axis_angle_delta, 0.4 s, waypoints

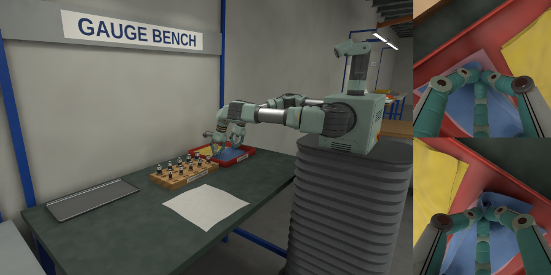R 684 -95 905, 27 0 -96, -96 0 -27, 4, tips 0 -8 146, 8 7 147, -9 7 147. L 683 101 905, 27 0 -96, 96 0 27, 4, tips 0 8 146, 9 -7 147, -8 -7 147. Base. Camera -192 1156 1372, 64 -72 -26, -75 -67 0

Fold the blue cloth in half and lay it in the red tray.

right position: 0.3 0.0 -0.2; rotation: 0.18 -0.85 -0.50 0.1; gripper: 0.0; thumb: 0.0 0.5 -0.3; index: 0.1 -0.2 -0.1; middle: 0.0 -0.2 0.0
left position: 0.3 0.1 -0.2; rotation: -0.07 -0.94 0.34 0.1; gripper: 0.0; thumb: 0.0 -0.5 -0.3; index: 0.0 0.2 0.0; middle: 0.0 0.2 0.0
base: 0.0 0.0 0.0
